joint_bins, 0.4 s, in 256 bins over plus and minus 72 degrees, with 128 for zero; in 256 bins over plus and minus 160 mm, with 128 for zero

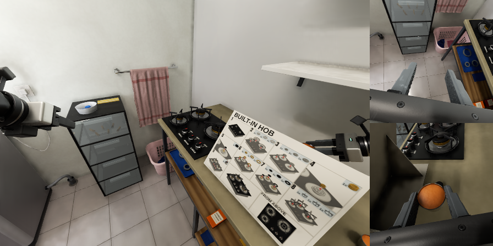R joints 21 85 -36 63 -27 61 -89, 457 -543 183, 65 54 -54, 64 -77 0, 46. L joints 94 72 -79 120 -115 73 50, 508 302 326, 71 0 -71, 0 -100 -1, 53. Torso joints 464. Base. Camera 129 -12 540, 84 -12 -53, -14 -99 0

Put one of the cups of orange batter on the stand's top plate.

128 128 128 127 128 128 128 84 128 128 128 128 128 128 128 123 128 128 128 109
